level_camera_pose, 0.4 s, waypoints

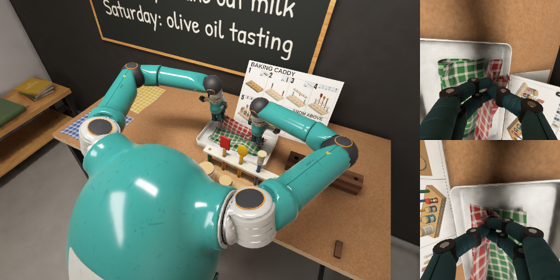R 212 757 756, 16 94 29, -43 33 -84, 0, tips 0 -9 143, 12 4 141, -12 0 146. L 52 729 865, 19 93 31, 44 -37 82, 0, tips 0 4 142, 12 -4 144, -12 -1 146. Base. Camera 828, 0 71 70, 100 0 0
R553689439516594529457533416000t500500500i500500500m500500500 L513682466519593531544463582000t500500500i500500500m500500500 B500500500

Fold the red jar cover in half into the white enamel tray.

R555687442518592533458538418000t500520488i500494498m500479488 L518678472524588541542453578000t500481488i500514493m500523487
